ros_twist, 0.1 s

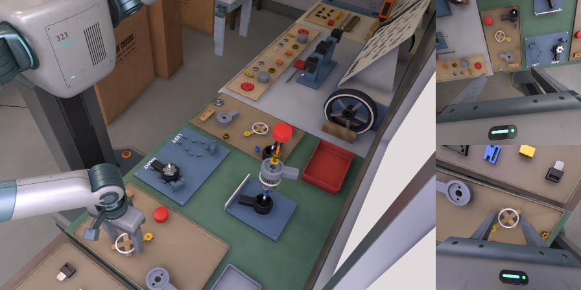R 549 -311 822, 0 0 -100, -99 -16 0, 71. L 498 256 1134, 0 0 -100, 0 -100 0, 128. Base. Camera 941 -518 1642, -35 58 -74, 83 55 4

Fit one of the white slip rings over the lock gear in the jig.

right_twist: {linear: {x: -0.005, y: -0.002, z: 0.001}, angular: {x: 0.00, y: 0.00, z: 0.00}}
right_gripper: {position: 0.055}
left_twist: {linear: {x: 0.000, y: 0.000, z: 0.000}, angular: {x: 0.00, y: 0.00, z: 0.00}}
left_gripper: {position: 0.128}
cmd_vel: {linear: {x: 0.000, y: 0.000}, angular: {z: 0.00}}
